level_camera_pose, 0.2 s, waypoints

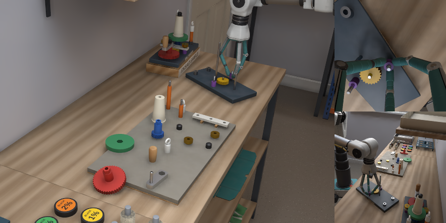R 292 699 1628, 0 100 0, 90 0 -43, 12, tips 0 -14 199, 10 4 199, -11 6 199. Base. Camera 746, 3 47 88, 100 -6 0
R573675657500600500590500457012t500500500i500500500m500500500 B500500500

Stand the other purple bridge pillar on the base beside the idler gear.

R573677657500600500590500457000t500512496i489492495m511490494
